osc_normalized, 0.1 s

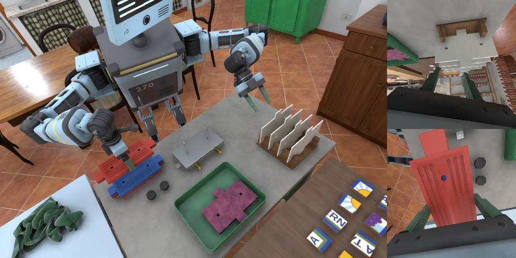R 490 -237 158, 0 0 -100, 97 25 0, 100. L 543 350 195, 73 17 -66, 0 97 24, 52. Base. Camera 1068 -92 810, -66 17 -73, 39 91 -14

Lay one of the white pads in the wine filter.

[0.000, 0.000, 0.000, 0.000, 0.000, 0.000, -0.63, -0.026, 0.064, 0.008, -0.092, -0.037, 0.092, 0.06, 0.000, 0.000, 0.000]
